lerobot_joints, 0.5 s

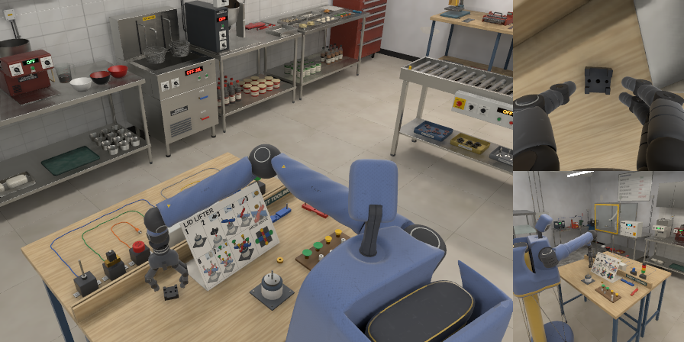R joints 104 -16 -120 71 -64 24 -74, 741 312 60, -1 -5 -100, -29 -96 5, 78, tips 0 -51 176, 15 49 178, -15 49 178. Torso joints 728. Base. Camera -508 672 1372, 72 -44 -53, -53 -85 -1
{"j1.pos": 104.2, "j2.pos": -16.4, "j3.pos": -119.8, "j4.pos": 71.5, "j5.pos": -64.4, "j6.pos": 23.8, "j7.pos": -74.1, "grip.pos": 51, "thumb_x.pos": 0.0, "thumb_y.pos": -51.1, "thumb_z.pos": 176.5, "index_x.pos": 15.2, "index_y.pos": 49.3, "index_z.pos": 178.2, "middle_x.pos": -15.2, "middle_y.pos": 49.3, "middle_z.pos": 178.2, "t1.pos": 728.5, "forward.pos": 0.0, "left.pos": 0.0, "turn_left.pos": 0.0}

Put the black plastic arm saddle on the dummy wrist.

{"j1.pos": 101.3, "j2.pos": -16.6, "j3.pos": -120.6, "j4.pos": 70.2, "j5.pos": -63.9, "j6.pos": 21.7, "j7.pos": -74.7, "grip.pos": 39, "thumb_x.pos": 0.0, "thumb_y.pos": -41.3, "thumb_z.pos": 176.5, "index_x.pos": 15.2, "index_y.pos": 39.7, "index_z.pos": 178.2, "middle_x.pos": -15.2, "middle_y.pos": 39.7, "middle_z.pos": 178.2, "t1.pos": 729.0, "forward.pos": 0.0, "left.pos": 0.0, "turn_left.pos": 0.0}
